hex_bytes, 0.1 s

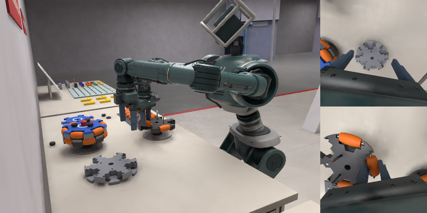R -82 392 1193, 0 100 0, -56 0 -83, 28. L -132 305 942, -1 100 0, 45 1 -90, 110. Base. Camera 480, -1 26 97, 100 4 0

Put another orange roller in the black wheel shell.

8057FE83F800800800FFF800800800800800800000800800800
